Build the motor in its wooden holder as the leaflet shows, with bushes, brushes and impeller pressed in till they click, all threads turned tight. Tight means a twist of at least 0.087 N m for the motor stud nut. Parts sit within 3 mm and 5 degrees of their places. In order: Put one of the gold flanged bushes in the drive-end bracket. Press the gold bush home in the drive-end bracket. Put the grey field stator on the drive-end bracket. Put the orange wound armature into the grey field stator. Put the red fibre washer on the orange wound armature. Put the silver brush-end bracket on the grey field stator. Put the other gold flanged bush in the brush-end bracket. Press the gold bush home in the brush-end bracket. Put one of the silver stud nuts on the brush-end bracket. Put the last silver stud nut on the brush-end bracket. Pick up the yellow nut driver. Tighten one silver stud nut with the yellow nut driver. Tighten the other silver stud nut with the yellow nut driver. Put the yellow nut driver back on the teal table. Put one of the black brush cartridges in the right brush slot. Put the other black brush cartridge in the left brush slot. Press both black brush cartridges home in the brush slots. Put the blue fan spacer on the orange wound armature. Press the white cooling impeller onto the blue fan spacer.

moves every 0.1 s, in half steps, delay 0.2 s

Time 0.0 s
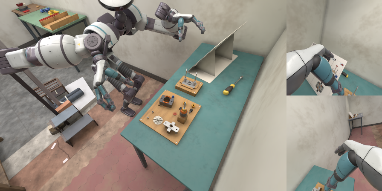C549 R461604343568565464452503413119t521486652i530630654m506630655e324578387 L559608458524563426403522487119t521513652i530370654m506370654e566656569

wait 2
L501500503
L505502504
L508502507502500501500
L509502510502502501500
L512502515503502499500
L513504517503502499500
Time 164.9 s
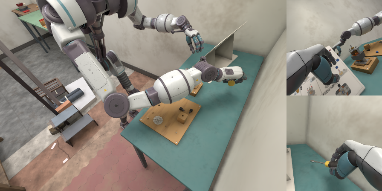C549 R606643390541588524591460492022t523537652i533579655m508581654e452620340 L573642466521579442472562574040t521472653i530411655m506411654e474630590

R467436488450456503500
R467438488450456503500
R466440490449458501500
R464440491449458501500
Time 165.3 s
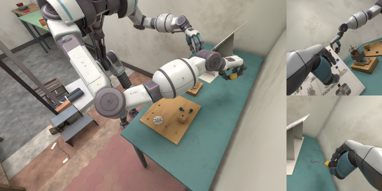C549 R599630387537593501588465532022t523537652i533579655m508581654e454598327 L573642466521579442472562574040t521472653i530411655m506411654e474630590

R464442494450458503500
R463442492450458503500
R459444495450458503500
R457446496451458500500
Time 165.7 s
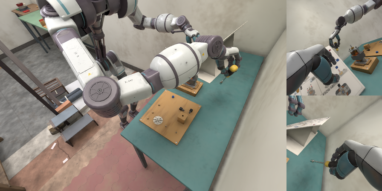C549 R591617384541588475571486569022t523537652i533579655m508581654e455579320 L573642466521579442472562574040t521472653i530411655m506411654e474630590

R455444495455458499500e488416477
R449444494463458497500e474426473
R443440491483456492500e445452463
R437440489504452488500
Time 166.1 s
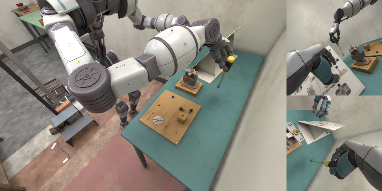C549 R582606383552577464548508587022t523537652i533579655m508581654e451563315 L574642466521579442472562574040t521472653i530411655m506411654e474630590

R430442489526452484500
R426448494536454483500
R424464502540456485500
R429478511536460485500
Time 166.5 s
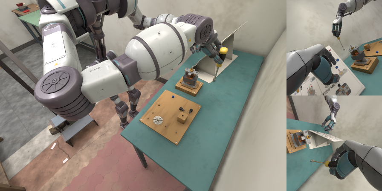C549 R570596383566575491522492597022t523537652i533579655m508581654e433566306 L573642466521579442473562574040t521472653i530411655m506411654e474630590

R444498516529470489500
R460516515519482493500
R478520511511490495500
R490518506
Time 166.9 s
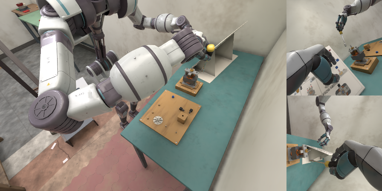C549 R558594386571568520499473596022t523537652i533579655m508581654e421582306 L573641466521579442472562574040t521472653i530411655m506411654e474630590

R499510503
hold
R500502500
hold
